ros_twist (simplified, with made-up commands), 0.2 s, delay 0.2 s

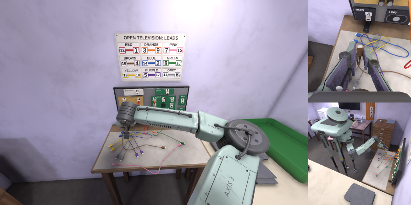R 732 141 177, 63 27 -73, 23 -96 -15, 13. Base. Head -3 27. Camera 248 -5 566, 89 -5 -45, -5 -100 0

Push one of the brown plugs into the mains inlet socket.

twist: {linear: {x: 0.027, y: 0.018, z: -0.045}, angular: {x: 0.00, y: 0.02, z: -0.11}}
gripper: {position: 0.000}
cmd_vel: {linear: {x: 0.000, y: 0.000}, angular: {z: 0.00}}
head: {pan: 0.00, tilt: 0.00}
